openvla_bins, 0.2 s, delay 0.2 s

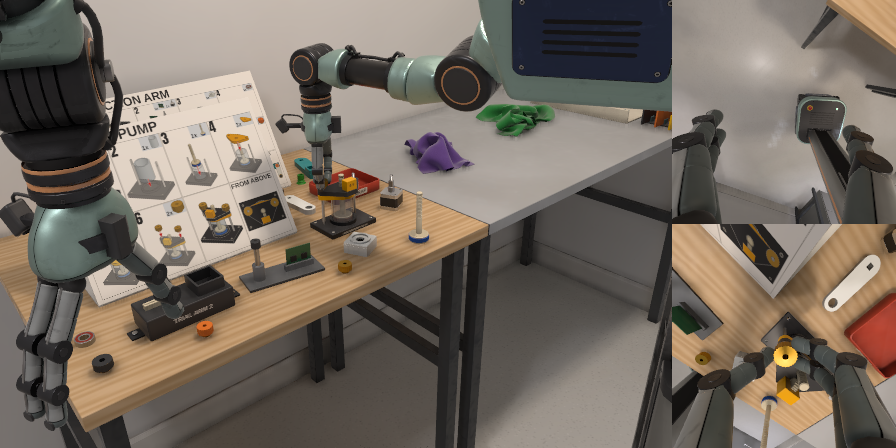R -30 -90 1243, 5 89 44, 8 -45 89, 17, tips 0 -18 145, 12 16 146, -12 17 146. L -190 108 523, 5 89 45, 45 -42 79, 126, tips 0 75 145, 12 -74 147, -12 -74 147. Base. Camera 586, -5 -89 -45

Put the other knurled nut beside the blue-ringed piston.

129 127 128 125 77 102 5 128 128 128 128 128 128 128 128 128 128 128 128 128 128 128 255 128 128 128 128 128 128 128 128 128 128 128 128
